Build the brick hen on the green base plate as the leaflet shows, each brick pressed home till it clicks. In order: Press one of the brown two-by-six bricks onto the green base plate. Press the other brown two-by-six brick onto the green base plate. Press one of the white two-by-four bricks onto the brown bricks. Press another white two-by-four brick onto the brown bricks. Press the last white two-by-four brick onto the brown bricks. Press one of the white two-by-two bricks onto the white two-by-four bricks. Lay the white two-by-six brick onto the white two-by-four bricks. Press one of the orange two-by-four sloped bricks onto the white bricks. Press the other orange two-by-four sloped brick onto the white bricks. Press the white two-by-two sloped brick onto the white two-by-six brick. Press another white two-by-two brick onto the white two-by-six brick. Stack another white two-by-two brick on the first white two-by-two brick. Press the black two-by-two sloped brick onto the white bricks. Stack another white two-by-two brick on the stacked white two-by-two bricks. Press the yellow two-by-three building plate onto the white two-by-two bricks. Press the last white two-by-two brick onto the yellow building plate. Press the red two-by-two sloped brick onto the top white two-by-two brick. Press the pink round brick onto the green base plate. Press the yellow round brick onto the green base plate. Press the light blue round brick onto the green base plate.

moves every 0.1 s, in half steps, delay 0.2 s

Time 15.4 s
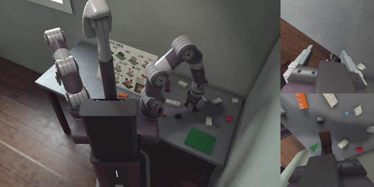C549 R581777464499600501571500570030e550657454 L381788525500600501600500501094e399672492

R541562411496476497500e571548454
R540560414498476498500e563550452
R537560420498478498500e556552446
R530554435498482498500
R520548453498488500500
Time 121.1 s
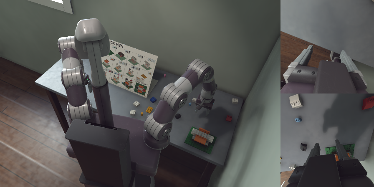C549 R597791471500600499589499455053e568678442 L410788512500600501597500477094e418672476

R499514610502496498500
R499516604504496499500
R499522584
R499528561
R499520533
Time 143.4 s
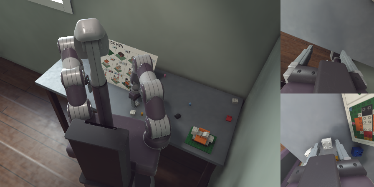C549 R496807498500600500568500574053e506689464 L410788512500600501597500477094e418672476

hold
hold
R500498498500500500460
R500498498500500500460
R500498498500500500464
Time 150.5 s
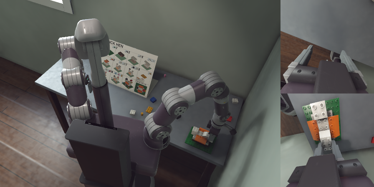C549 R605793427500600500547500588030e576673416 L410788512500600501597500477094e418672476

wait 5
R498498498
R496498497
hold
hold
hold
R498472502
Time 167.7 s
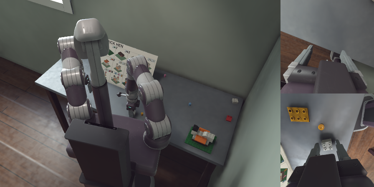C549 R490808480500600500477500403053e500685457 L410788512500600501597500477094e418672476

R500498498500500500461
hold
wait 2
R511472496
R524444493
R552434484500502500500
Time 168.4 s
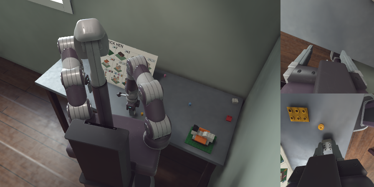C549 R490808480500600499477500403030e500685457 L410788512500600501597500477094e418672476

R580438478500504500500
R598446473500506500500
R604450473498508500500
R606450473498508498500
R604450473498506498500
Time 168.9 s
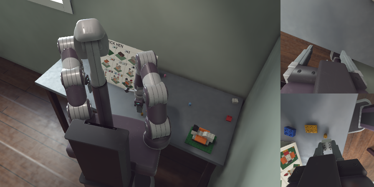C549 R505794476499600500475500403030e512672450 L410788512500600501597500477094e418672476

R604452471498506498500
R604452471498506498500
R604454471499506496500
R605454469499506496500
R605462465498506498500
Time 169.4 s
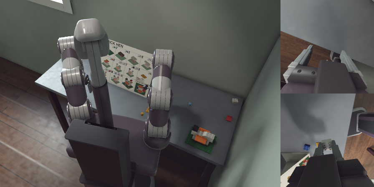C549 R532781470499600500469500405030e529661439 L410788512500600501597500477094e418672476

R608468461498506498500
R609478457498508498500
R610484454498508498500
R606492451498506498500
R605496448498506498500
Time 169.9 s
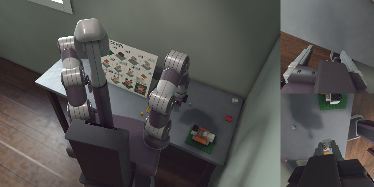C549 R559772461499600501464500407030e541656428 L410788512500600501597500477094e418672476

R605498446498506498500
R604500444499506496500
R601506437499506496500
R592512429498506498500
R574522419498506498500
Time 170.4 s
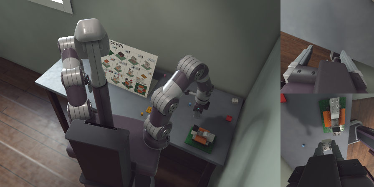C549 R586772449499600501459500409030e555658423 L410788512500600501597500477094e418672476

R555532413498506498500
R536540426498506498500
R521540447
R510526471
hold
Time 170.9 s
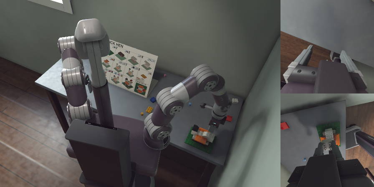C549 R603779430499600501454500411030e567664415 L410788512500600501597500477094e418672476

hold
hold
hold
hold
R498500498
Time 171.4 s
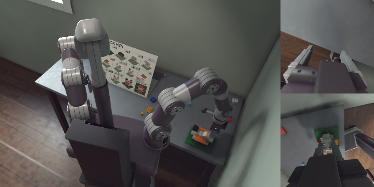C549 R605782427500600500454500411030e570666414 L410788512500600501597500477094e418672476

hold
R496498497
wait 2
R500506502
R499514506
R499518504500498500500
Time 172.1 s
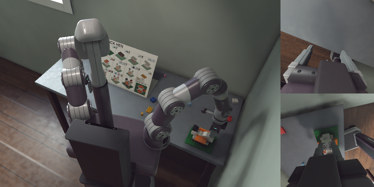C549 R605782427500600500454500411030e570665414 L410788512500600501597500477094e418672476

R500514500
R500510498
R500508498
R500504500
R498500502
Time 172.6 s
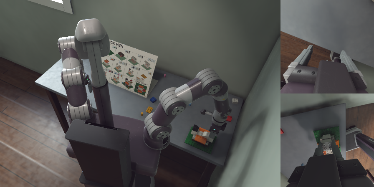C549 R605786427500600500454500411030e572668415 L410788512500600501597500477094e418672476

hold
R494498499
R495498495
R499500494
hold
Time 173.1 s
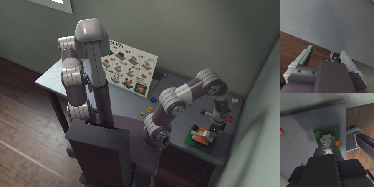C549 R604787428500600500454500411030e572668416 L410788512500600501597500477094e418672476

R502500498
R502504500
R500510500
R498512500
R498514500
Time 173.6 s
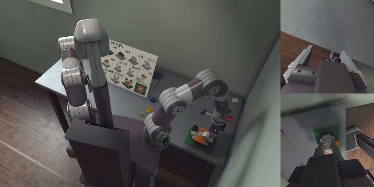C549 R604787427500600500454500411030e573669415 L410788512500600501597500477094e418672476

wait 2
R500506500
R500502500
hold
R500500500
hold
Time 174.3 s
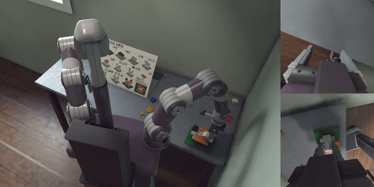C549 R604788427500600500454500411030e573669416 L410788512500600501597500477094e418672476

hold
R498498498500500500513
hold
hold
hold
hold
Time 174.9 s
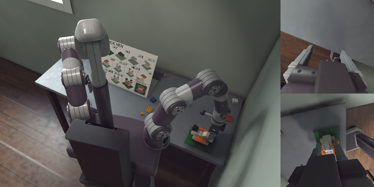C549 R604788428500600500454500411043e573669416 L410788512500600501597500477094e418672476

hold
R495472503
R486444509
R460432524
R436442542500500500518
R417460554
R410478561
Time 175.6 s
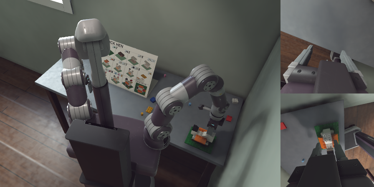C549 R599777431501600500454500411046e566663415 L410788512500600501597500477094e418672476

R407490562
R407498562
R407502562
R405506564
R407512562
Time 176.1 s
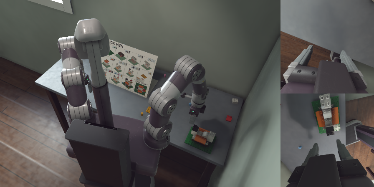C549 R576773447501600499454500411061e550657421 L410788512500600501597500477094e418672476

R407520562
R410528561
R410534561
R410540559
R412542557
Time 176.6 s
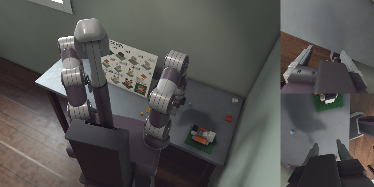C549 R555777462501600499454499411061e540659432 L410788512500600501597500477094e418672476

R414544560
R414544560
R417544556
R420544553
R436544542
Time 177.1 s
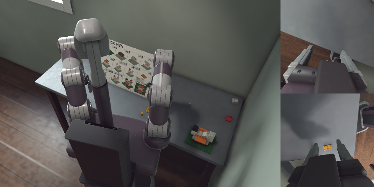C549 R530790479501600498454499411061e529668448 L410788512500600501597500477094e418672476

R455540529
R477524514
R491510504
hold
hold
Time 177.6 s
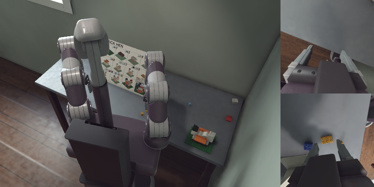C549 R518799487501600499454499411061e520678457 L410788512500600501597500477094e418672476

hold
hold
R502498498
R504498499
hold
hold
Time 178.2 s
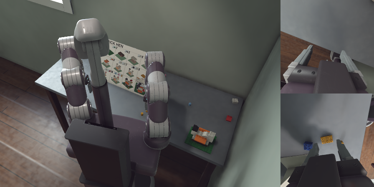C549 R518799487500600499454500411061e520678457 L410788512500600501597500477094e418672476

hold
R498518500502498500500
R498536502
R498542502500498500500
R500536500
R500526498
